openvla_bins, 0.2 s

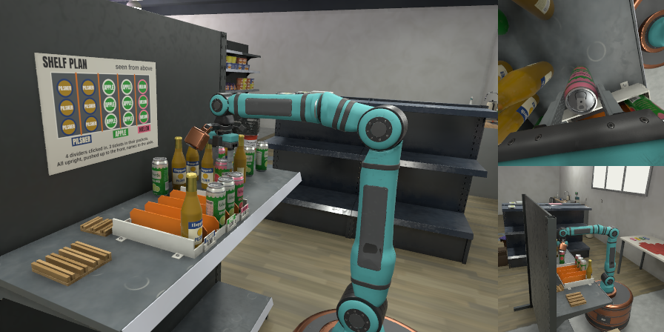R -100 -7 1265, -5 96 26, 82 19 -55, 57. Base. Camera 460, 4 -96 -26

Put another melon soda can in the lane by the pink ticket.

128 115 122 128 133 129 109 128 128 128
